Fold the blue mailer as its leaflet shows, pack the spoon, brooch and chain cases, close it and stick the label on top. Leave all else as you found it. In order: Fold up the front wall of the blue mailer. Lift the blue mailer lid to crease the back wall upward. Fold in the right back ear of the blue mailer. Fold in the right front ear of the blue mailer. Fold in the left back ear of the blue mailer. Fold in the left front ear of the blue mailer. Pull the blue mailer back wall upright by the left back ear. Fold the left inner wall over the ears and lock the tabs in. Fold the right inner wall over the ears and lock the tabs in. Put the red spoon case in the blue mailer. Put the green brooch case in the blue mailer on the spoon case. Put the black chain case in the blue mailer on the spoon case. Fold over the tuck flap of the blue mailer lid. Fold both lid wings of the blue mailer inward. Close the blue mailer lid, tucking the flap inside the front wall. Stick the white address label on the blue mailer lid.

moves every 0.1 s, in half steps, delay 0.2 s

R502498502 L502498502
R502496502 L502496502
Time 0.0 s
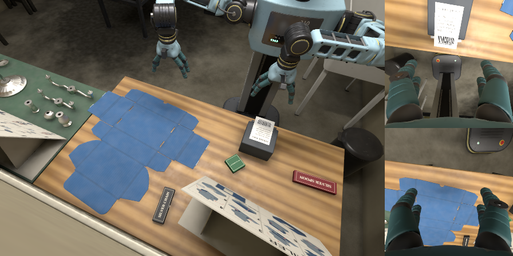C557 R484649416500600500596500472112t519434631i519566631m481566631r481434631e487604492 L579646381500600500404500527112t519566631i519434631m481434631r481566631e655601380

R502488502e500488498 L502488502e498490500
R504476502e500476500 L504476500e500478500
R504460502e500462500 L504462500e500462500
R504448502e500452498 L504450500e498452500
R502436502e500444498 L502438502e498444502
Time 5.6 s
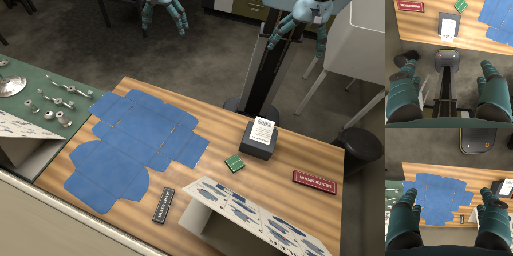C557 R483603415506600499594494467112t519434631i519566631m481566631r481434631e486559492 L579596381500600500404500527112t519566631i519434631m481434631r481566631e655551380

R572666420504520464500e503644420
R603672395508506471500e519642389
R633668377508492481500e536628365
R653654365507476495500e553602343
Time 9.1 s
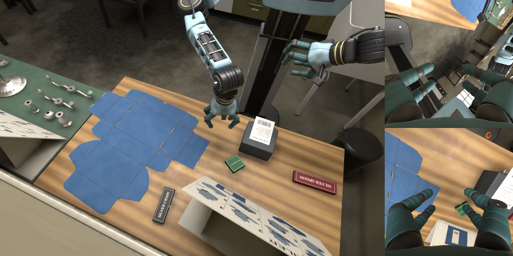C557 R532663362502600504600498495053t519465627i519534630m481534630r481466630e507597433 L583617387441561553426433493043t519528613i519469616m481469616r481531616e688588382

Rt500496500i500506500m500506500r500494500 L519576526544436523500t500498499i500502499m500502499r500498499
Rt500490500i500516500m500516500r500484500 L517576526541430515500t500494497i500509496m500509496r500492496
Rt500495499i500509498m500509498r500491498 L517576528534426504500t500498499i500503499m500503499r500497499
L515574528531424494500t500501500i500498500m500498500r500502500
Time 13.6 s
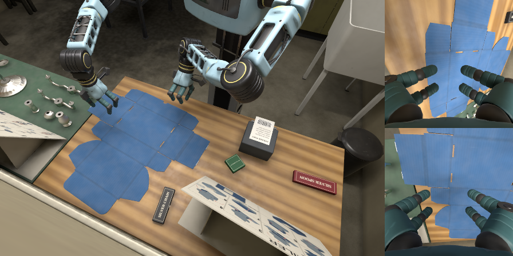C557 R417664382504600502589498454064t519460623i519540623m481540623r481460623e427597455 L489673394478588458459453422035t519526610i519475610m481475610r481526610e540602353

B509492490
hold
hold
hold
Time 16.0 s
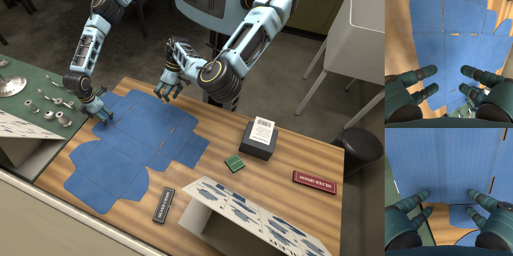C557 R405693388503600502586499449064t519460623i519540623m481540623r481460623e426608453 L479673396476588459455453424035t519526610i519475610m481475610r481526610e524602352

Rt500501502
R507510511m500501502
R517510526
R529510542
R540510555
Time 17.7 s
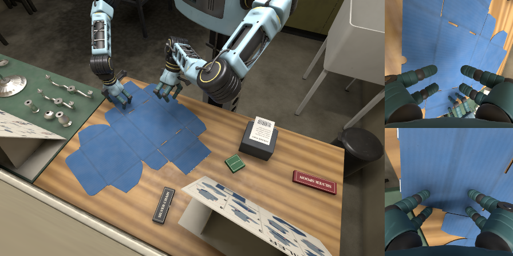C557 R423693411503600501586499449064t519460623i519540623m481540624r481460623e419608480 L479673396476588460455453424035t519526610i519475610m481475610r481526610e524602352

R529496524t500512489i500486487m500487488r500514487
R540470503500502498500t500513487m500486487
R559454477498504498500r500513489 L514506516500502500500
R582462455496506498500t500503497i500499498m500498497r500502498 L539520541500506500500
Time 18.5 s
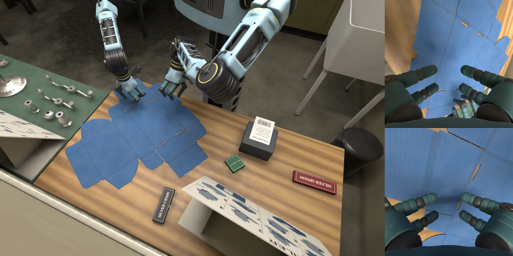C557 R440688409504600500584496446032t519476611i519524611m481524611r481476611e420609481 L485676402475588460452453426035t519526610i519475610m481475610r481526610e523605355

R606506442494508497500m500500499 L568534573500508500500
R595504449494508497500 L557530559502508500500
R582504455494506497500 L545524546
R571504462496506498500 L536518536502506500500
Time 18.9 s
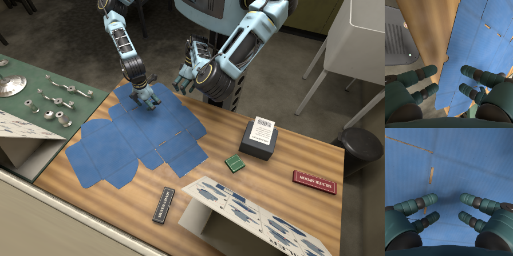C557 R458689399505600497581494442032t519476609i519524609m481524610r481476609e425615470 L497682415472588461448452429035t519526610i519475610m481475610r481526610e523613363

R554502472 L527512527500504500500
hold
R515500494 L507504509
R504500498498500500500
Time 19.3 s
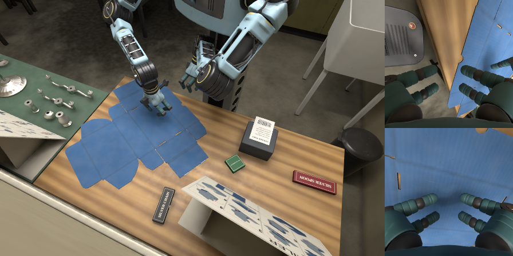C557 R469689393506600495579492439032t519476609i519524609m481524609r481476609e431619463 L503685421471588463446453430035t519526610i519475610m481475610r481526610e523617368

hold
hold
L505496460506486499500t500504504i500496504m500496504r500504504
L505494420512472499500t500507506i500493506m500493506r500506506
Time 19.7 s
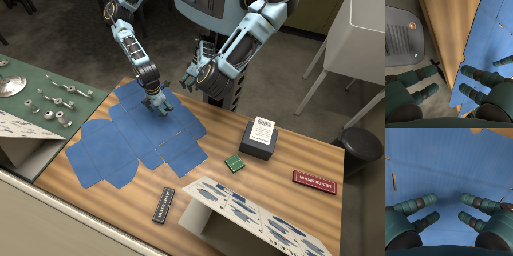C557 R470690392507600495579492439032t519476609i519524609m481524609r481476609e432620462 L503686421471588463446453430035t519526610i519475610m481475610r481526610e523618369

L507492386516460500500m500494505
L507492376518456500500t500503502
L507492374518456500500
L507492376518454500500r500501500
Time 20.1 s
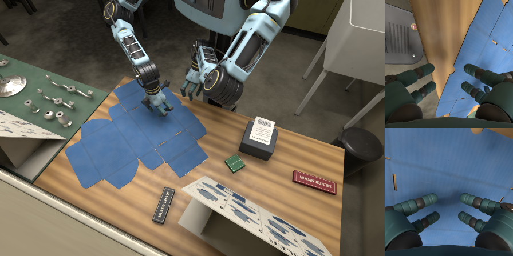C557 R469690392507600495579491439032t519476609i519524609m481524609r481476609e432620462 L504685409477591465457458420047t519532616i519469615m481469615r481531615e528615359

L504492378516456500500
L502492379516456500500
L496494381516456500500
L492498382518454500500e571446462
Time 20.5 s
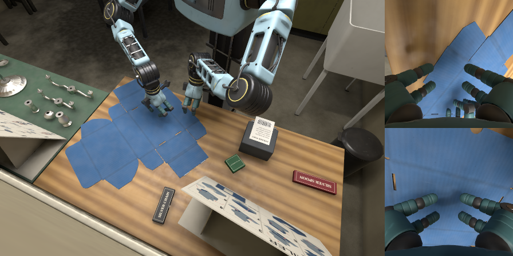C557 R470690392507600495579492439032t519476609i519524609m481524609r481476609e432620462 L505684388486594470479467408048t519532616i519468616m481468616r481532616e543606343

L485500385518454500500
L481500387518456500500
L475502390518456500500
L473504392516456498500
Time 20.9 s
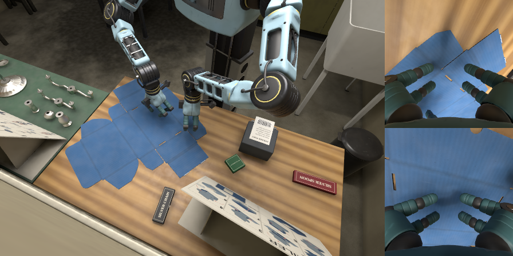C557 R470690392507600495579492439032t519476609i519524609m481524609r481476609e432620462 L503684369493597477504478403048t519532616i519468616m481468616r481532616e555597336

L466506395516456498500
L464506397516456500500
L462508399518456500500
L460510399518454500500
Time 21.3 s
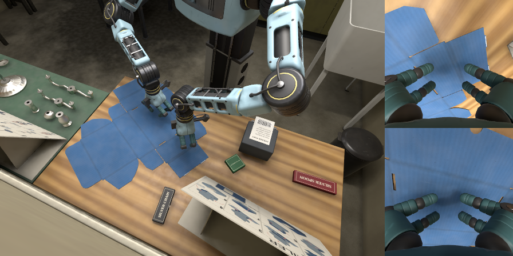C557 R470690392506600495579492439032t519476609i519524609m481524609r481476609e432620462 L498685351499599486528487405048t519532616i519468616m481468616r481532616e560593334

L459516403518456500500
L462522409514460500500
L472534432510470501500
L485542460506480501500
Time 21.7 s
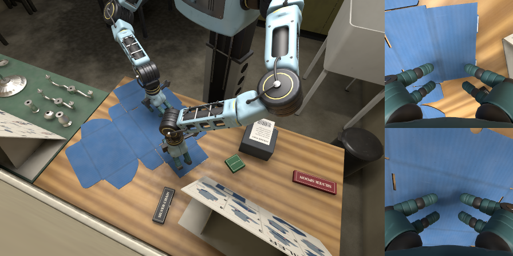C557 R470690392506600495579492439032t519476609i519524609m481524609r481476609e432620462 L491687335502600498551497414048t519532616i519468616m481468616r481532616e557594335

L494544483
L498536496
L500522500
L502510502
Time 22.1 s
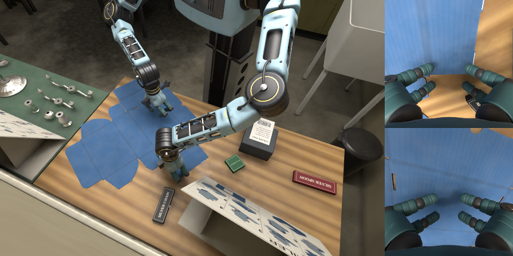C557 R470690392506600495579492439032t519476609i519524609m481524609r481476609e432620462 L488694327502600502561501421048t519532616i519468616m481468616r481532616e552598337

hold
hold
L509510509t500501501e502498498
L516510516
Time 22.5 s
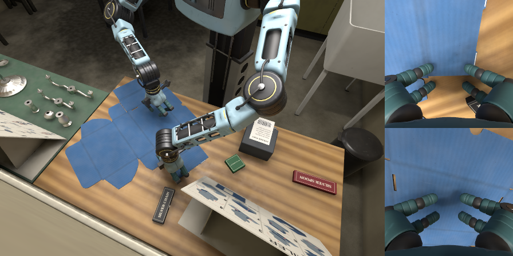C557 R470690392506600495579492439032t519476609i519524609m481524609r481476609e432620462 L488695327502600502561500421048t519532615i519468616m481468616r481532616e551599338

L527510527500498500500
L536510538500494500500
R504498504 L543510547500492500500
R505498505500502500500 L546510552500490500500t500501501
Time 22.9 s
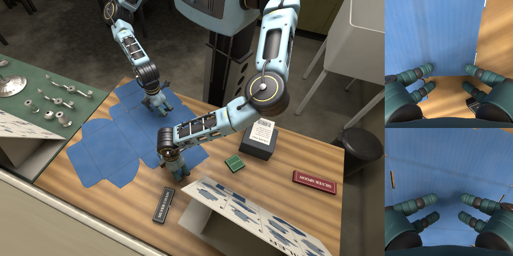C557 R469690392507600495579491439032t519476609i519524609m481524609r481476609e432620462 L490695329502600502561500421048t519532615i519468616m481468616r481532616e552598337

R505500505 L548510552500490500500
R505500505 L548510554500490500500
L548510554500490500500
R505498507500502500500 L550510556502490500500t500501501
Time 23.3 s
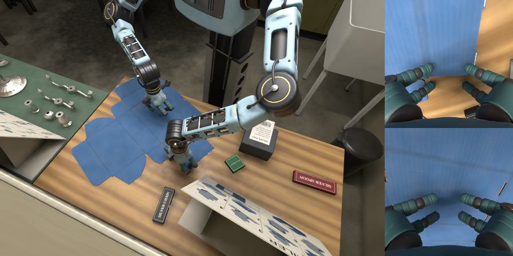C557 R470690393507600495578491439032t519476609i519524609m481524609r481476609e432620462 L496695336502600501566499425048t519532615i519468616m481468616r481532616e558597336

L550510556502490500500
R505498507 L550510554502490500500e532498500
R504500504500502500500 L546510552500490502500t500502501
R504500504 L543510547500492502500
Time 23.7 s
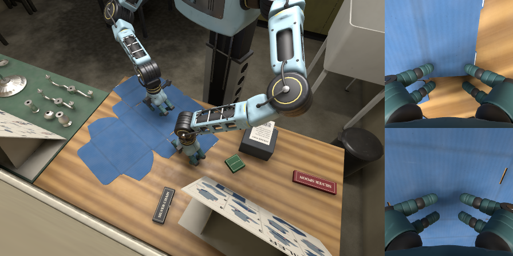C557 R471690393507600494578491438032t519476609i519524609m481524609r481476609e432620463 L503695344502600501570500429048t519532615i519468615m481468616r481532616e564597336

L537510543500492500500
L532504536t500496497i500505496m500505496r500495496
L524476537498504500500t500495496
R502498502 L517446542494516501500m500504496r500495496
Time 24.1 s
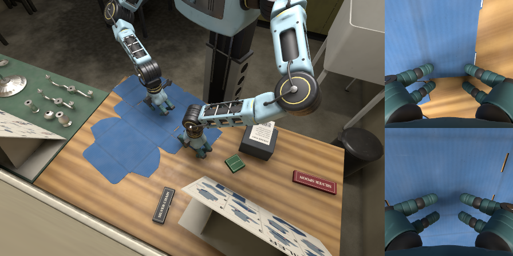C557 R471690394507600494577491437032t519476609i519524609m481524609r481476609e432620463 L509695351502600501574500433048t519532615i519468615m481468616r481532616e569596336

R502498502 L514438554490530501500t500497497i500503497m500503497r500497497
L514456568486538500500t500497499i500504499m500504499r500496499
L515476576484544498500t500492496i500512494m500512494r500488494
L515488580484546498500t500497499i500504498m500504498r500496498
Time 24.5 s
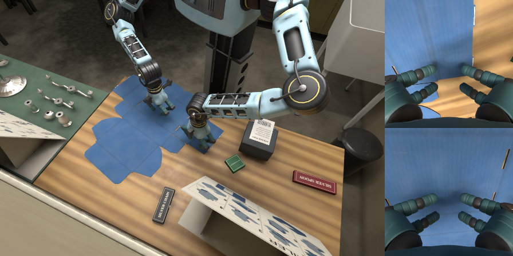C557 R471690394507600495577491437032t519476609i519524609m481524609r481476609e432620463 L512688357501600498567497426037t519526611i519473611m481473611r481527611e573594335

L515490580484546498500t500502500i500497500m500497500r500503500
L514492582484546500500e459520505
L512492582484546500500
L511494580484546500500
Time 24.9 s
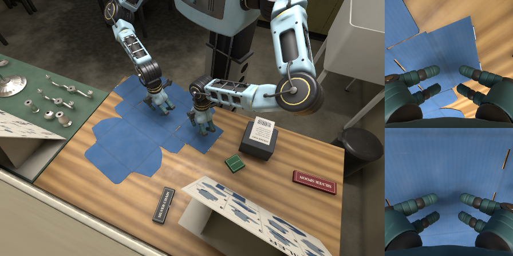C557 R471690394507600495577491437032t519476609i519524609m481524609r481476609e432620463 L515686370500599488546489412031t519524610i519477609m481477609r481523609e570596336

L505494579484546500500
L501496579482546500500
L497496578482546498500
L495498578482546498500
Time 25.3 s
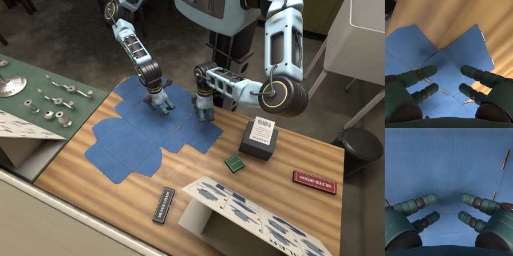C557 R471690394507600495577491437032t519476609i519524609m481524609r481476609e432620463 L516685383496598479521481404035t519525610i519474610m481474610r481526610e562601337

L491498577484546498500
L487498577484546500500
L483498577484546500500
L477498574484546500500
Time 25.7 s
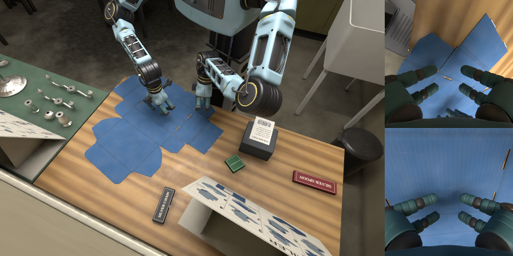C557 R471690394507600495577491437032t519476609i519524609m481524609r481476609e432620463 L515684395490595471496471404035t519525610i519474610m481474610r481526610e549608343

L477500576484546498500
L473500573484546500500
L473502573484546500500
L473500571484544500500
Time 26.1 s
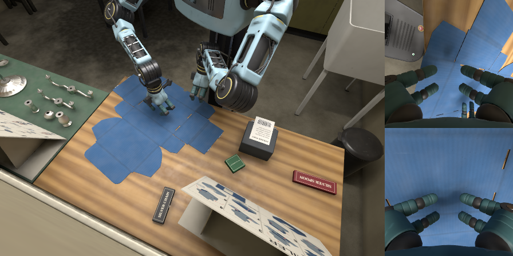C557 R471690394507600495577491437032t519476609i519524609m481524609r481476609e432620463 L511684407482592466471462412035t519525610i519474610m481474610r481526610e537614352

L476500568486542500500e440508565
L481500560488536499500
L487500541492526499500
L493500521
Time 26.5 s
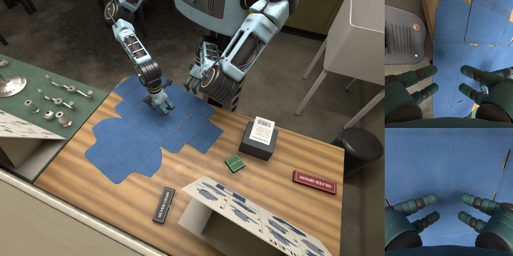C557 R471690394507600495577491437032t519476609i519524609m481524609r481476609e432620463 L507684419473589463451455426035t519525610i519474610m481474610r481526610e526617364

hold
hold
hold
hold
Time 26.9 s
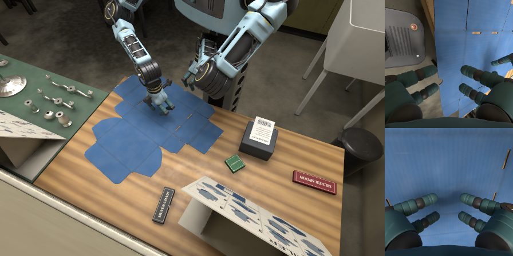C557 R471690394507600494577491437032t519476609i519524609m481524609r481476609e432620463 L505684422470588463444453432035t519525610i519474610m481474610r481526610e522617369

R500518498 L498524496
R499536494 L497548494500498500500
R499542492500498500500 L497562492
R501536494 L499560494
R500528496 L500550496
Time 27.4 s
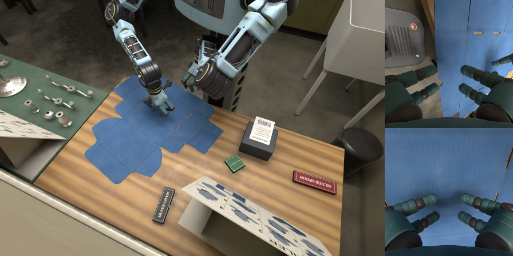C557 R471692394507600495577491437032t519476609i519524609m481524609r481476609e433621463 L505687422470588463444453432035t519525610i519474610m481474610r481526610e522618369

R500522498 L500540498
L495526491
L486510480i500501500r500499500
Rt500499502 L483490470504500496500t500497499i500505498m500505498r500495498
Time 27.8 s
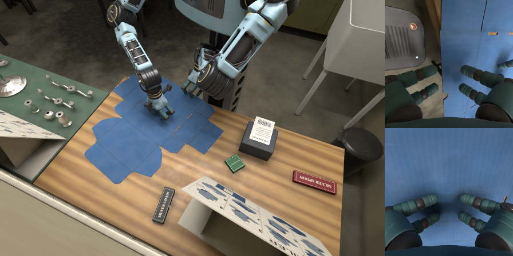C557 R471696393507600495578492438032t519477608i519524609m481524609r481477608e435622462 L505696421471588463445453431035t519525610i519474610m481474610r481526610e524620371

Rr500499503 L486474466509500493500t500498499i500502499m500503499r500497499
Rt500499503r500498503 L496458463511500493500t500496498i500506497m500506497r500494497
L505446458511500493500t500496498i500506497m500506497r500495497
R502514498 L508442453
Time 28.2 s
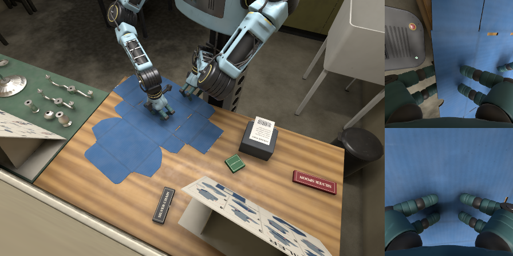C557 R471696393506600495578492438031t519477608i519524609m481524609r481477607e435622461 L502696418472589465444455430031t519524609i519476609m481477609r481523609e524618367

Rt500497504r500497504 L506442446504500496500t500501501i500501500m500501500r500501501
R504514504t500495504r500496504 L503448442t500501502i500499501r500503503
Rr500496505 L500456436502498498500t500501501i500500501r500502502
Rt499494505r500495505 L494468429r500501501
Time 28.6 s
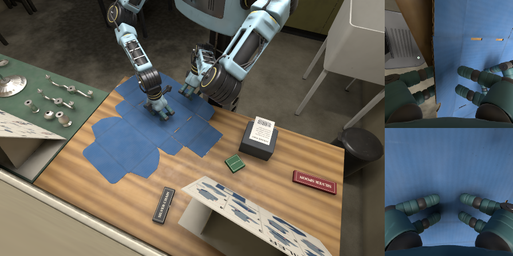C557 R470696392506600495578492438029t519479607i519524609m481524609r481478607e435622461 L503688410475592469443460428025t519520608i519479608m481478609r481519607e526611357

Rt499493505 L487478426498500500500m500503499
Rt500492505 L474490426494500503500i500503499m500504498
Rr500495505 L466500431489500507500m500505498
Rt502491505r500495505 L465512439487500511500m500505498
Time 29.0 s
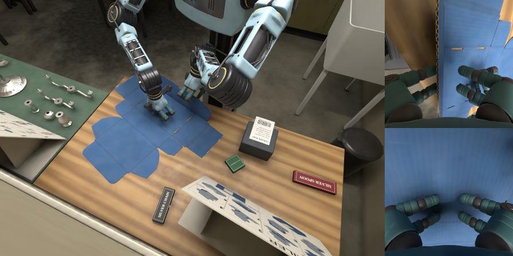C557 R471696392506600495578492438029t517479608i519524609m481524609r481477608e435622461 L502682400476592470443461428028t519521609i519477610m481476610r481521609e531603348

L470518450487500511500m500505498
Rt500491505r500494505 L476520461489500509500i500502499m500505499e512510497
L483520472t500501500i500500499m500503499r500502500e518516498
Rt498491505 L493514489505498495500i500499499
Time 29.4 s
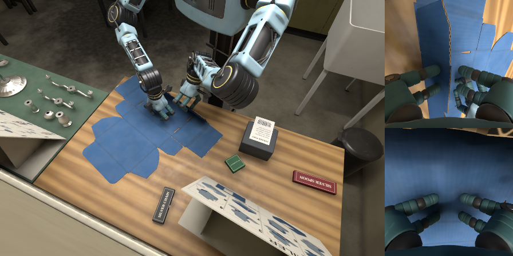C557 R471696392506600495578492438030t520478608i519524609m481524609r481477609e435622461 L497683390471589465444455430026t519521609i519479609m481478609r481521609e532599345

Rt498491505 L501508506516498486500i500498500
Rt499491505 L508504517525500479500m500500501
L509502523531500475500
L511500527533500476500m500498502
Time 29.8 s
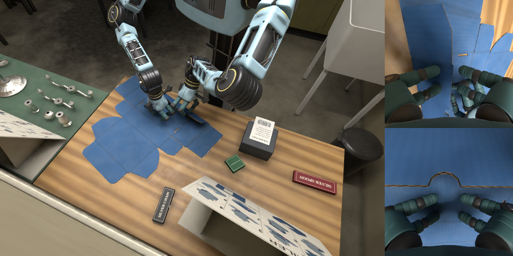C557 R471696392506600495578492438031t520477609i519524609m481524609r481476609e435622460 L495685388472590466444456430027t519522609i519479608m481480607r481522609e535600344

Rt499491505 L513498530533500474500m500497502
L514498536533500474500m500497502
R499514508 L519498543531500475500m500498502
R497494508 L524498553527500479500
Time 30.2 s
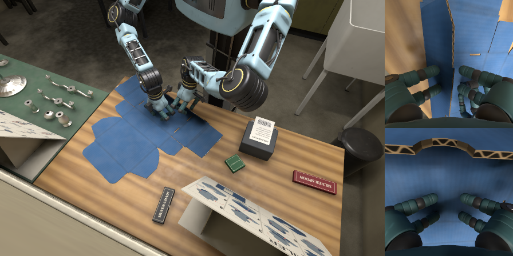C557 R471696392506600495578493438032t519476609i519524609m481524609r481476609e435622460 L498685392485597482439477424028t519522609i519478609m481479608r481523609e537598341

R493470507t501487506i500503502m500504502r500491506 L529494560520500484500t500503501i500496501m500496502r500503501
R465444504496500498500t503477511i500512510m500513510r500479512 L526480555m500495502
R436424498494502497500t503479509r500486509 L521464545t500503501i500497501m500497501
R410422493489508495500t500494503r500495503 L513450540502500498500m500499500
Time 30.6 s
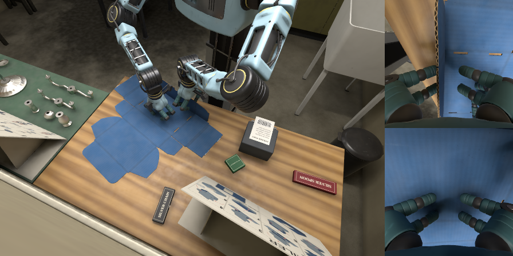C557 R471695392506600496578493438037t518471613i519525610m481524610r481472612e434621461 L502685400497600497438496422030t519523609i519477609m481476610r481523609e538598341

R397430488483512492500t498504498i500504502r500502499 L501446542m500501499
R385442482473520487500t498506497e450458563 L473454557
R382454480466524482500t499504498r500502499 L441468572
R380466478460530479500 L418482583
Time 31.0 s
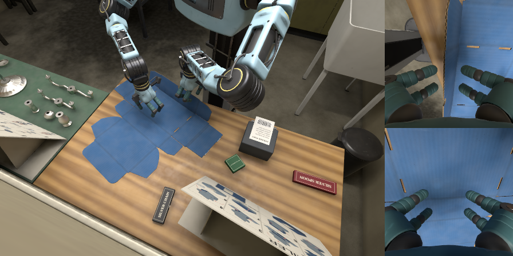C557 R458683391508599490576487436060t520460620i519536619m481536619r481461620e427616467 L504678407499600500438499422035t519526610i519475610m481474611r481525610e535598342

R380474478456532479500 L409492586
R382478476454532478500 L416498577
R384480474454532478500 L428504566
R386480472454534478500 L442508549
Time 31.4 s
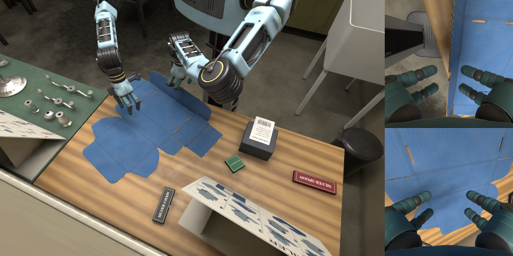C557 R439676387516593468563466430057t519463619i519537619m481537619r481463619e421611479 L493674419500600500437500422035t519526610i519475610m481474610r481525610e523600352

R388480473454534478500 L455510539
R386480472454534478500 L471508523
R386486472454534478500 L486504512
R388500473454534478500
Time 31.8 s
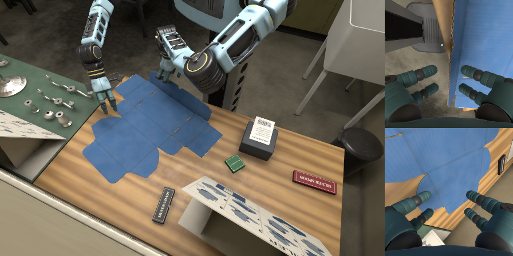C557 R420673382519580443544441432057t519464618i519537619m481537619r481463619e421610487 L482675429500600500437500422035t519526610i519475610m481474610r481525610e515603362

R394518473456534481500
R418540480465528486500
R445556487477520489500
R475564493487512494500
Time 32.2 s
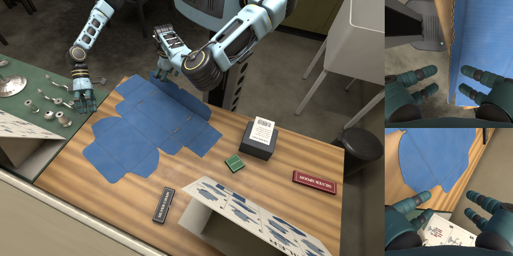C557 R401671377515560421524421444057t519464618i519537619m481537619r481463619e424614486 L480675430500600500437500422035t519526610i519475610m481474610r481525610e514603364

R492560497
R502542498
hold
hold
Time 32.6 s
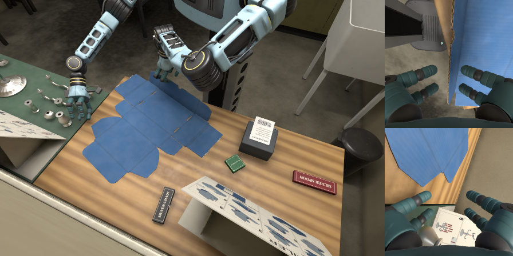C557 R392680376510550414515414451057t519464618i519537619m481537619r481463619e430621478 L480675430500600500437500422035t519526610i519475610m481474610r481525610e514603364

hold
hold
hold
hold
hold
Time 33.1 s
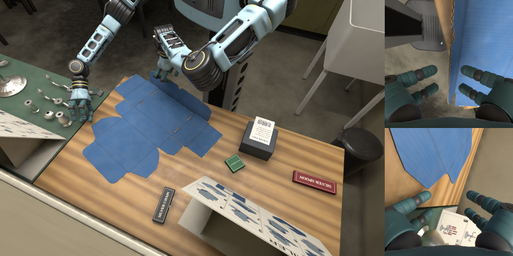C557 R393683376510550414515414451057t519464618i519537619m481537619r481463619e431622476 L480675430500600500437500422035t519526610i519475610m481474610r481525610e514603364

L504500498
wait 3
L507518493500504500500t500496499i500504499m500503499r500496499
L512534487500508500500
L508546483500508500500m500503499
